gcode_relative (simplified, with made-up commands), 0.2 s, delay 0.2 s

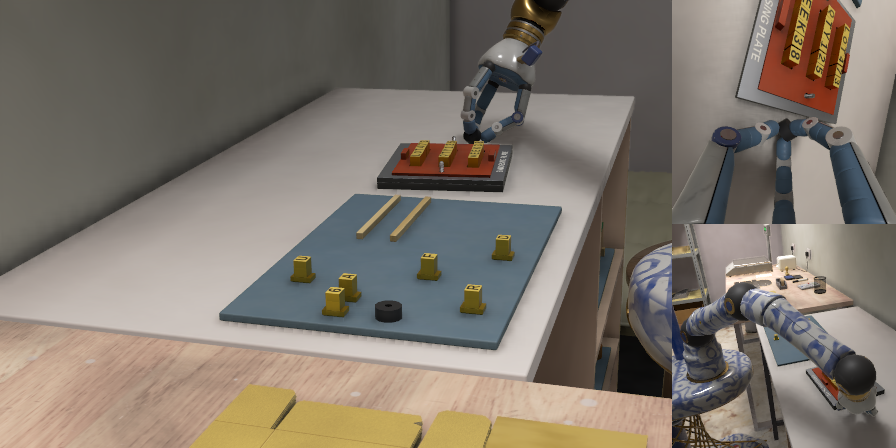R 490 -377 31, 33 51 -80, 94 -13 30, 14, tips 0 -15 146, 14 8 145, -12 7 145. Base. Camera 165 1185 395, 32 -90 -31, -94 -33 -3

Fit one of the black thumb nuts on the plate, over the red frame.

G91 G1 X-0.3 Y-0.1 Z-0.6 A0.0 B0.0 C0.0 S0.2
